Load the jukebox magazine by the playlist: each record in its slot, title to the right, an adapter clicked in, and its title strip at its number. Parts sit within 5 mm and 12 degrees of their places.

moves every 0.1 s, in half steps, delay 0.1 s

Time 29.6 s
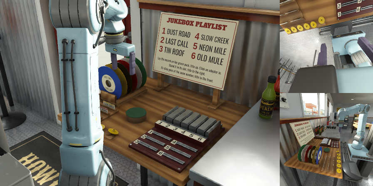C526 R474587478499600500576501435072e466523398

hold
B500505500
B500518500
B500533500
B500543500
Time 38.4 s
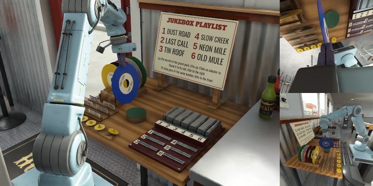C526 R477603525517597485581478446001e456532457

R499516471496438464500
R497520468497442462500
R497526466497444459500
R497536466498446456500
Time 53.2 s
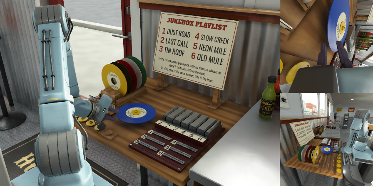C526 R469652502573556538550417526024e429543469

R517506507501500497500
R509498504504500494500
R505486502508500485500
R504476503513500476500
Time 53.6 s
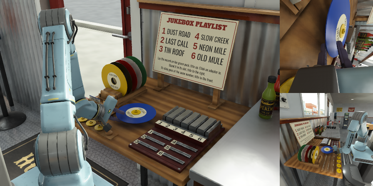C526 R473654504575554539548416525024e431546472

R504472503516500470500
R504476503516500470500
R501478502515500472500
R500482500513500476500
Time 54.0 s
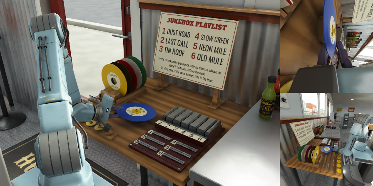C526 R474649504584534543530406515024e422551474

R500490500508500485500
hold
R500500500499500498500
R498500501499500498476
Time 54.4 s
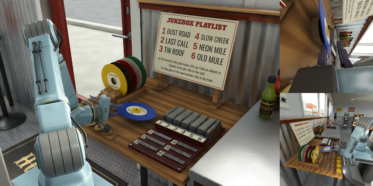C526 R474646504587521545519402509024e416556475

R500500500500500500500
hold
hold
hold
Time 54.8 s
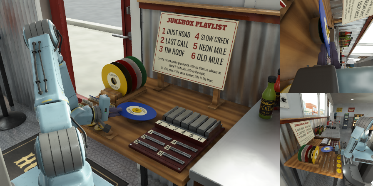C526 R474646504587521545518402509002e416556475

hold
hold
hold
R497476499500504504500
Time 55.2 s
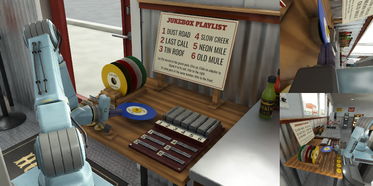C526 R474646504587520545518402509001e416556475

R495448498500508513500
R491428496503518528500e532402426
R487422493505526538500
R487416491507532546500
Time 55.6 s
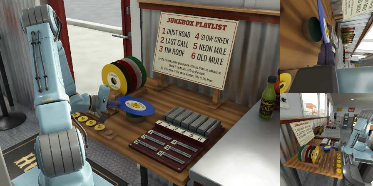C526 R473634504587533536533406506001e420543466

R494416487506536548500
R505414482505536551500
R517416476506536553500
R535418467506538553500
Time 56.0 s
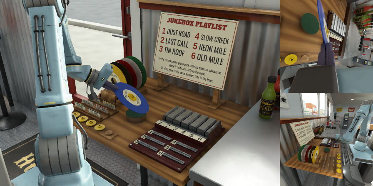C526 R472616500576563517565425489001e434522443

R548420458506538553500
R563428451506536553500
R572436447504534549500
R579442443505534547500
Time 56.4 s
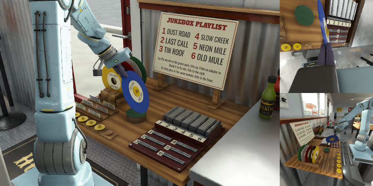C526 R485597489544590502583460462001e448513419

R580450440505532542500
R582454439504530540500
R583458438504528540500
R572466447503522534500
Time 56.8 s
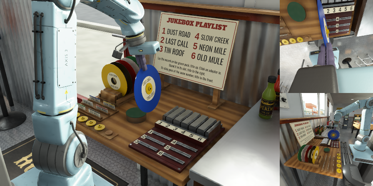C526 R501588478517599499582485444001e452512413

R556474459502518526500
R532486475502512517500
R513496489
hold
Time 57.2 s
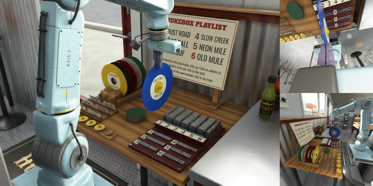C526 R511583470500600500576501435001e457512413

hold
R518512522
R537524547
R550536565
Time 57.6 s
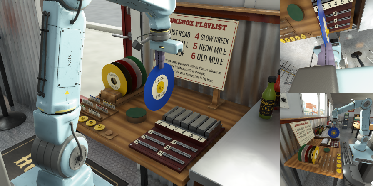C526 R515586475500600500576500435001e460514419

R554538569
R559540573
R559540573e547548582
R554544569500500500500
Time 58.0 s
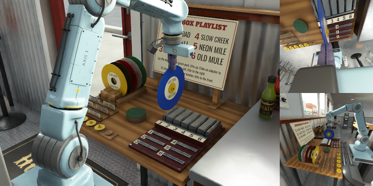C526 R526593489500600500576500435001e468520432

R545548560
R532556538
R516560519
R505558506
